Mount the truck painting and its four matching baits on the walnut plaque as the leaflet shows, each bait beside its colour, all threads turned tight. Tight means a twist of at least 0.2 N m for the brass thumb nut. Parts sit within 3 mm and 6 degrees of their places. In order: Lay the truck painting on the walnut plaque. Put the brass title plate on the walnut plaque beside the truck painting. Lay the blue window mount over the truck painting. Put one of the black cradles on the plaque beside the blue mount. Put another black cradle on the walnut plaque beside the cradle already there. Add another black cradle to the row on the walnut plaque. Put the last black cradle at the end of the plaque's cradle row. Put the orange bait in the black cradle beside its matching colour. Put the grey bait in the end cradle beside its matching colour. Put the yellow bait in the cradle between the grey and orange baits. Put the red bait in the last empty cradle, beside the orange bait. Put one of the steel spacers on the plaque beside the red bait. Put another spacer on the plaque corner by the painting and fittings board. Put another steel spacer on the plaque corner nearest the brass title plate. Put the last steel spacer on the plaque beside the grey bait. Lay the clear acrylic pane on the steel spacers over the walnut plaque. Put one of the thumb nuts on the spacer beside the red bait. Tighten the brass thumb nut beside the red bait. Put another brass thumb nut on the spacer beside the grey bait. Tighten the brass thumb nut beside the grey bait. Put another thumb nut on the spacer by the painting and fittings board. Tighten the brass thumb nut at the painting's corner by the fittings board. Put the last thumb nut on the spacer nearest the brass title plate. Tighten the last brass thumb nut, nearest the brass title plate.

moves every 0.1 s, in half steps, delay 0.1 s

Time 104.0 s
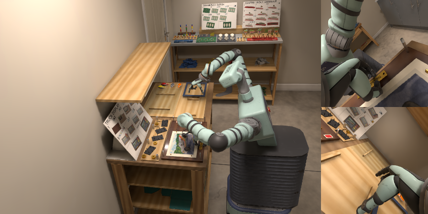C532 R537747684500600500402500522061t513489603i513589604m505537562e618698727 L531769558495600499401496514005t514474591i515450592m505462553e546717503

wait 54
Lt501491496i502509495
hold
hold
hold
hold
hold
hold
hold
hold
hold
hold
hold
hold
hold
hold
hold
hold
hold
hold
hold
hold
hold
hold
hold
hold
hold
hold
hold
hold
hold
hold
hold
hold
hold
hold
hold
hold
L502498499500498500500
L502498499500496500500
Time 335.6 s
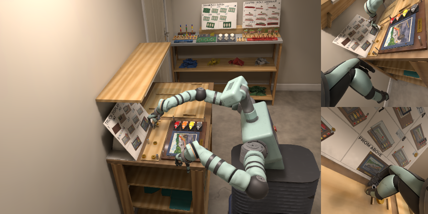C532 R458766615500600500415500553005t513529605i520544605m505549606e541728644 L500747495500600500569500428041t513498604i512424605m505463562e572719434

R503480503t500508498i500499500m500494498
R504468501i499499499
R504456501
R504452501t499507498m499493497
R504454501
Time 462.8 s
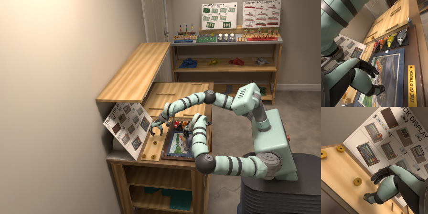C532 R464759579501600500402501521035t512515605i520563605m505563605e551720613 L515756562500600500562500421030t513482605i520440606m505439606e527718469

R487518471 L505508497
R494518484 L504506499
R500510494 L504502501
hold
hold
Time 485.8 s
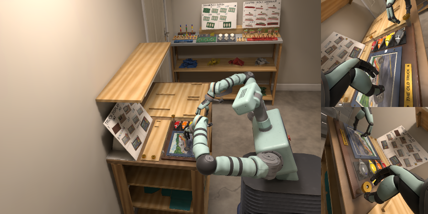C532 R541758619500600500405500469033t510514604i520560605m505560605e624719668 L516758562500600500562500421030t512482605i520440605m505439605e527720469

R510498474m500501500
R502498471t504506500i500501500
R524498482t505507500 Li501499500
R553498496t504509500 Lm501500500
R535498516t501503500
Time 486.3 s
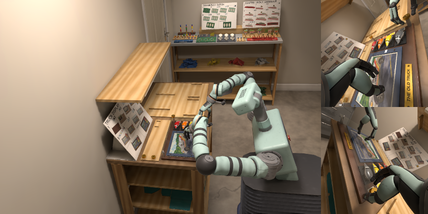C532 R548758615499600500405499469029t513519604i520560605m505561605e628719667 L516758562500600500562500421030t513482605i520439605m505439605e527720469

R496498530t499500500 L501516496
R487500540t499498500 Li499500500
R494500542m499493499
R477498516m499493499 L500518500t500505500m500500501
R452498484i499492500m500498500
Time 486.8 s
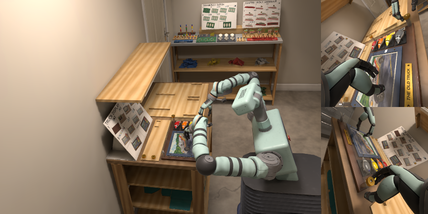C532 R545758622499600500405499469031t513518604i520564605m505560605e630719667 L516758562500600500562500422029t513481604i520439605m506440605e527720469

R468500472 L501518498
R501500475i500499500m500502500
R510498474 Lm500497501
R500498471t506505500m500501500 Li501498501
R507498491t506507500 Lt501502501
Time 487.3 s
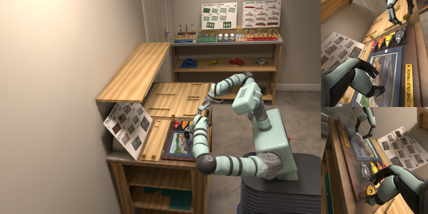C532 R542758616500600501405500469037t509511605i520560605m505561605e622719668 L516758562500600500562500422030t512483604i519440605m505441605e527720469

R519498514t507510500 Lm501497501
R518498518t506510499 Li501498501
Rt501503499 Lm500497501
Rt498499500 Lt500502501m500497501
Rt497497500
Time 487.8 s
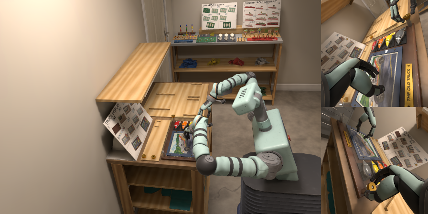C532 R545758618499600500405499469027t515521604i520560605m505561605e627719667 L516758562500600501562501422030t513482604i520440605m506439605e527720469

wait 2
Li501498500
hold
R498500501
Lm500498501
Lt500503501
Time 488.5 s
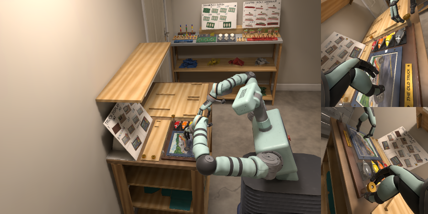C532 R544758618499600500405499469030t513518604i520560605m505561605e627719667 L516758562500600500562500422030t513481605i521439605m505439605e527720469

hold
Li500499500
R501498498 Lm500498501
R518498488i500501500
R535498479
R518498495 Li499499501
R490500520m501494499 L501516498
R487500538m500492498 Li499500500
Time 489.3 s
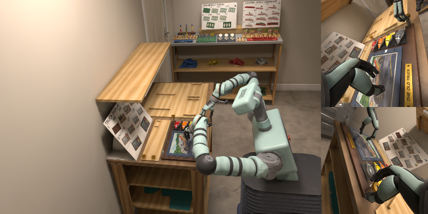C532 R548758617499600500405499469033t513518604i520561605m506567606e630719667 L516758562500600500562500421030t513481605i520439606m505439605e527720469

R492500542m499491498
R474500518i499496499m499491498
R451500484i498492499m500498500 Lt500504500
R469498470m500502501
R503498474i500499500 L499518496
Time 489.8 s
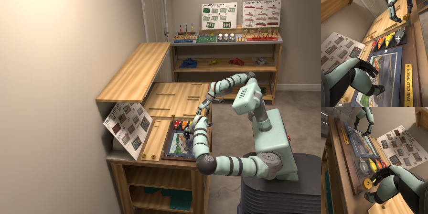C532 R540758620500600500405500469030t511516604i520560605m505558604e624719668 L516758562500600500562500421030t512482605i519439605m505439605e527720470

R510498474 Lm500498501
R502498470t506504500 L501516496
R525498478t509506500m500501500 Li501499501
R554498492t513509500
R535498514t504505500 Lt501501501m501497501
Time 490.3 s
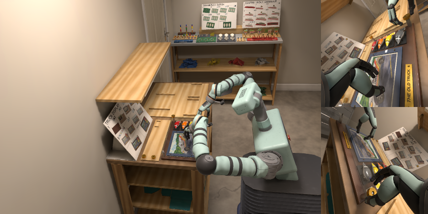C532 R545758615499600500405499469031t513517604i520560605m505560605e628719667 L516758562500600500562500421031t513483604i520440605m505440605e527720469

R496498530t499500500
R487500540
R492500543m499493498 L501518498i500501500
R474500518m500494499
R451500484i497492500m500498500 Li500501499
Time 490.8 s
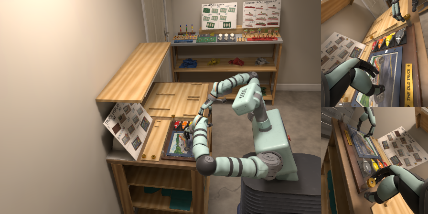C532 R546758622499600500405499469032t513518604i521566606m505561605e630719667 L516758562500600501562501422030t513481605i521438606m506438606e527720469

R469498470 Li500501499m499499500
R503498474i500499500m500501500 Lm499500500
R510498474i500501500m500501500
R499498473t504505500
R505498491t507507500i500501500 L499516496
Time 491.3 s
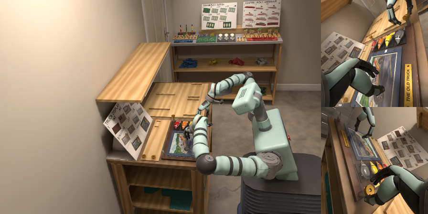C532 R542758617499600500405500469036t507512604i520560605m505560605e622719668 L516758562500600500562500421030t511482604i520440605m505439605e527720469

R517498513500496500500t507511500
R516498517500466500500t504510499 Lt502503501
R508498508501430498500t501504500 L501518498m501500501
R501500502501414498500t499499500
R498500499500414500500t498497500
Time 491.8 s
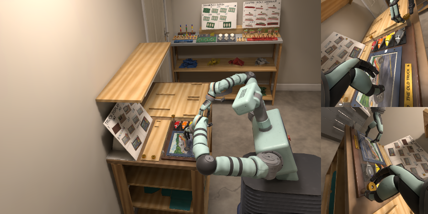C532 R545758619500600501422500438026t515522604i520561605m505560605e625720668 L516758562500600500562500422030t513481605i520440605m505439605e527720469

R499498498500444500500t498497500 Lt501503500
R499498498500480500500 Lm500500501
hold
L501516496
hold
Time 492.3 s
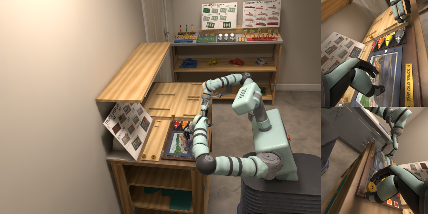C532 R544758619499600500447500415029t513518604i520561605m505560605e621720668 L516758562500600500562500421030t513483604i520440605m506440605e527720469

Li500500501
Rt500502500i500498500m500498500 Lm500499501
R501498498501500498500t500505500i500495500m500495500 L501518496t500501501
hold
R499498498t500504500i500495500m500495500
Rt500504500i500495500m500495500 L501518498
R499498498500512500500t500499500i500495500m500499500
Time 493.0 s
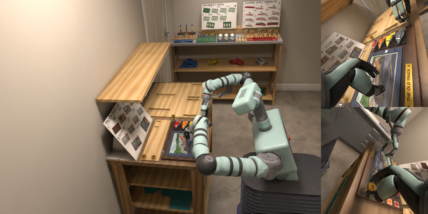C532 R544758618500600500447500415020t513523604i520555605m505556605e621720668 L516758562500600500562501422030t513482605i520440606m505439605e527720469

R499498498500526500500i500497500m500501500 Li500499500
R500500500500532500500t500510497i500497498m500496498
R500500500500532500500t502520494i499493497m499490496
R500498500500532500500t502521494i498491497m499489496 Li499499499
R498498499500532500500t503517494
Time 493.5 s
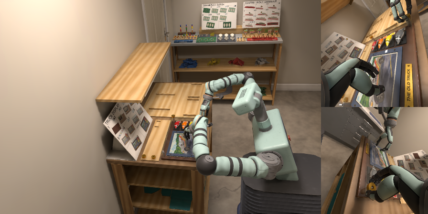C532 R545758618500600500427500431017t512524604i520552605m505555605e625720668 L516758562500600500562500422030t513482605i520439606m505439605e527720469

R498498499500532500500t503518494i498491497m500489496 Lm500499500
R498498499500532500500t505521492i498490496m500488495 Li501500500
R498498499500534500500t506523491i498489495m500487494
R498498499500534500500t507525490i498489496
R498498499500532500500
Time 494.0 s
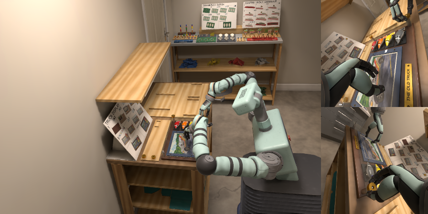C532 R544758618500600500410500457016t510525604i521551604m506555605e627719667 L516758562500600500562500422030t513482604i520439605m505439605e527720469

R498498499500532500500
R498498499502534501500
R498498499502534501500 Lm500500501
R498498499500532500500t510524490m498486494
R498498499500532500500
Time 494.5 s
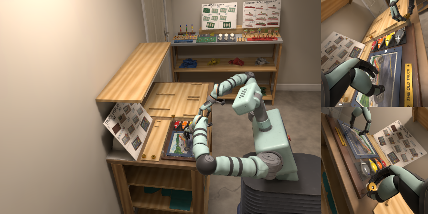C532 R544758618500600500401500487015t508525604i521550604m506555605e625719667 L516758562500600500562500422030t513482604i520439605m505439605e527720470

R498498499501534498500t513525490
R498498499501534498500
R498498499500534500500e473494499
R498498499500532500500
R500498500502512501500
